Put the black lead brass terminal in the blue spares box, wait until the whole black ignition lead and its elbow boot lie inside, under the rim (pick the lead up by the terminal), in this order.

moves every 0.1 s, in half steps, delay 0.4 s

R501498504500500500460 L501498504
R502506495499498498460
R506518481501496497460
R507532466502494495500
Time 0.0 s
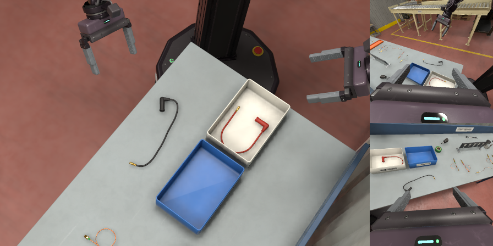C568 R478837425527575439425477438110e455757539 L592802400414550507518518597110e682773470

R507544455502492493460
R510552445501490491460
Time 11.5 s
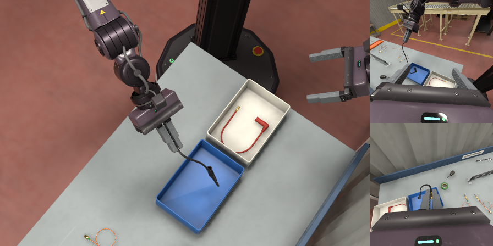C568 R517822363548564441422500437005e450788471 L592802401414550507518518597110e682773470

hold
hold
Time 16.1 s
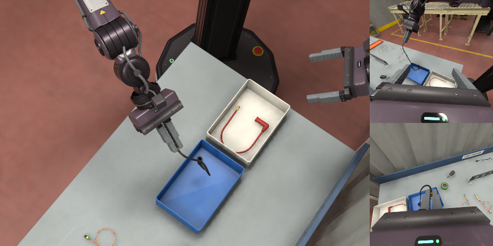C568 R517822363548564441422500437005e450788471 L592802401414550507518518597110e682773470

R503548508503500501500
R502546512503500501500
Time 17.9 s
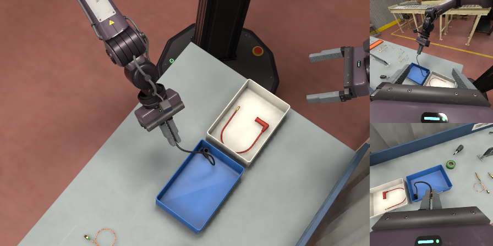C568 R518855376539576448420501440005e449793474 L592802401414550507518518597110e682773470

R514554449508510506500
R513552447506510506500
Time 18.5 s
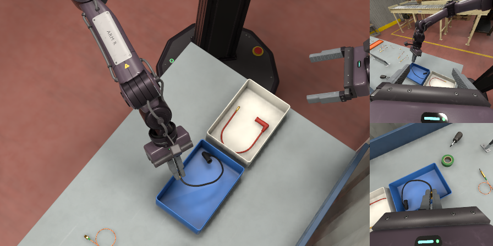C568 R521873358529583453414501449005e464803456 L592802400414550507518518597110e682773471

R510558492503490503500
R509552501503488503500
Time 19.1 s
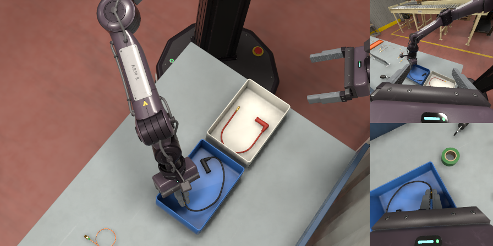C568 R525893348526588461416501446005e482809444 L592802400414550507518518597110e682773471

R503508503
hold
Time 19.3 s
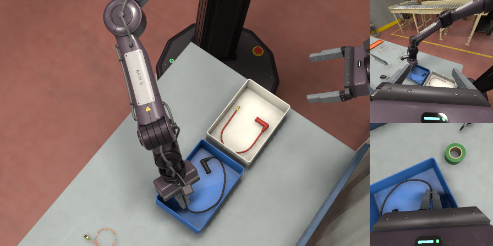C568 R526897348527589463418501443005e486810443 L592802401414550507518518597110e682773471

hold
hold
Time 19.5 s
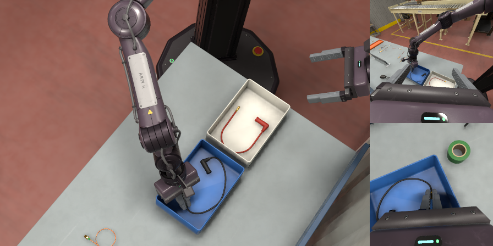C568 R526900348527589463419500441005e488811442 L592802400414550507518518597110e682773471

hold
hold
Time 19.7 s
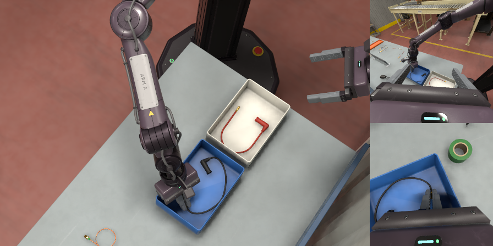C568 R526900348527589463419500441005e488811442 L592802401414550507518518597110e682773471

R500500506
hold
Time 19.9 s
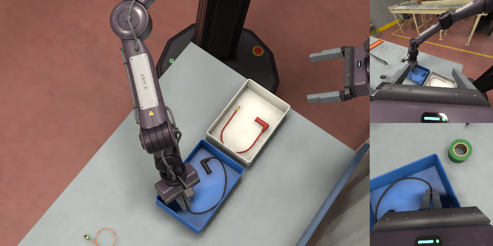C568 R526900348527589463419500441005e488811442 L592802401414550507518518597110e682773471

R499498504
hold
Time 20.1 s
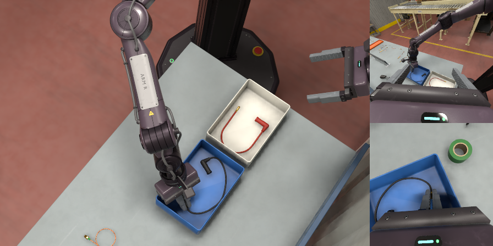C568 R526900348527589463419500441005e488811442 L592802401414550507518518597110e682773471

hold
hold
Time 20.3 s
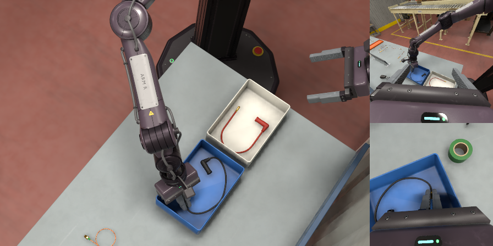C568 R526900348527589463419500441005e488811442 L592802401414550507518518597110e682773471

R501498504500498500520
hold
R501498504500500500500
hold
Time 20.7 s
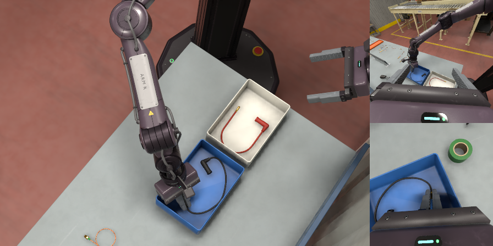C568 R526900348527589463419500441005e488811442 L592802401414550507518518597110e682773471

hold
hold
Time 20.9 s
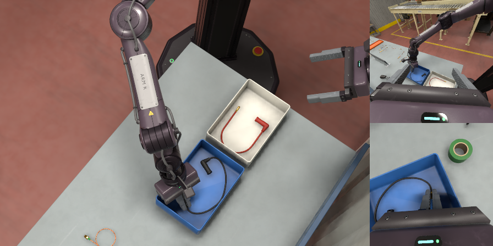C568 R526900348527589464419500441005e488811442 L592802401414550507518518597110e682773471

hold
hold
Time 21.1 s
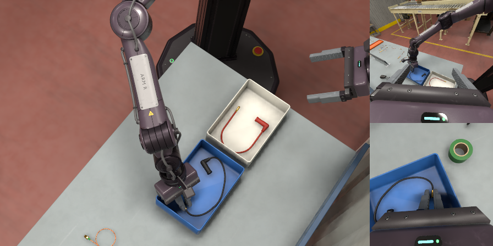C568 R527900348527589464419501441024e488811442 L592802401414550507518518597110e682773471

R499490504
R499476504
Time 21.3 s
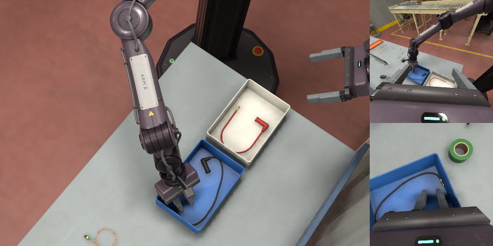C568 R526900348527589464419501441025e488811442 L592802401414550507518518597110e682773471

R499460504
R499448504
R498434505497500497500
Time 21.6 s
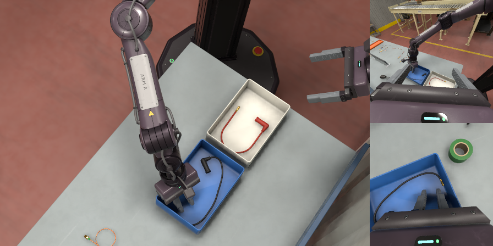C568 R526900348527589464419501441025e488811442 L592802400414550507518518597110e682773471

R495422510492500494500
R491418516486500490500
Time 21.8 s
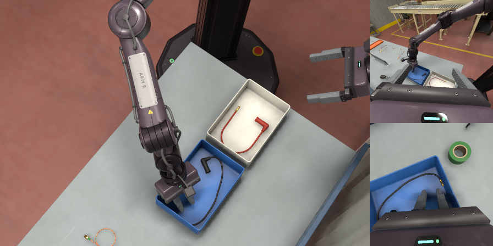C568 R526896349527589464419501441025e486809442 L592802400414550507518518597110e682773471

R486416522480498486500
R485422522479498482500
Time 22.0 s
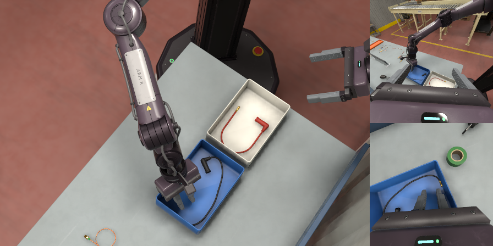C568 R526889349528588463419501441025e482807443 L592802400414550507518518597110e682773471

R486432522479500484500
R491446518483500487500
